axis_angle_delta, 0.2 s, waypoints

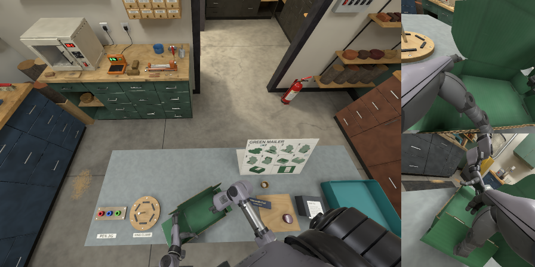R 159 -116 94, -1 12 -99, -5 99 12, 83, tips 14 -11 122, 24 87 125, 5 87 126, -11 40 66, -27 38 59. L 162 76 44, 9 -78 -62, -97 -21 13, 96, tips 27 39 106, 29 -130 106, 5 -131 107, -18 -127 107, -44 -119 89. Base. Camera 217 -29 972, 41 -21 -89, -46 -89 0

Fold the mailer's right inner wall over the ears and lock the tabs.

right position: 0.0 0.0 0.0; gripper: 6.8; thumb: 0.1 1.6 0.3; index: 0.0 0.0 0.0; middle: 0.0 0.0 0.0; ring: 0.0 0.0 -0.1; little: 0.0 0.0 0.0
left position: 0.1 -0.1 -0.4; rotation: 0.21 -0.95 -0.22 1.8; thumb: -1.2 -0.7 0.5; index: 0.0 0.2 0.1; middle: 0.0 0.0 0.0; ring: 0.0 -0.1 0.0; little: 0.0 -0.1 -0.1
base: 0.0 0.0 0.0
